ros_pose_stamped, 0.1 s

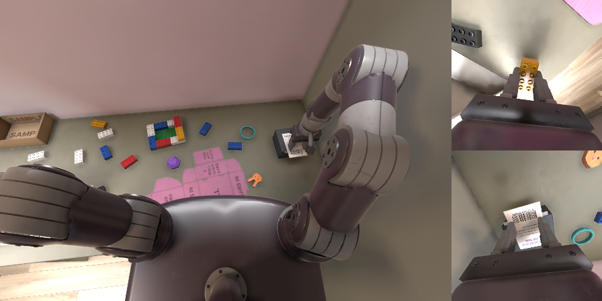R 404 -288 102, 0 0 -100, -6 100 0, 46. L 93 465 52, 0 1 -100, -84 -54 -1, 30. Base. Head 0 63. Camera 4 2 846, 45 0 -89, 0 -100 0
right_pose: {position: {x: 0.4042, y: -0.2883, z: 0.1023}, orientation: {x: 0.029, y: -1.000, z: 0.000, w: 0.001}}
right_gripper: {position: 0.0462}
left_pose: {position: {x: 0.0932, y: 0.4650, z: 0.0523}, orientation: {x: -0.879, y: 0.477, z: 0.001, w: 0.004}}
left_gripper: {position: 0.0302}
base: {forward: 0.0000, left: 0.0000, turn_left: 0.000}
head: {pan: -0.001, tilt: 1.099}

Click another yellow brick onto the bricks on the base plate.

right_pose: {position: {x: 0.4042, y: -0.2886, z: 0.1022}, orientation: {x: 0.029, y: -1.000, z: -0.001, w: 0.001}}
left_pose: {position: {x: 0.1236, y: 0.4575, z: 0.0816}, orientation: {x: -0.874, y: 0.485, z: 0.001, w: 0.003}}
left_gripper: {position: 0.0204}
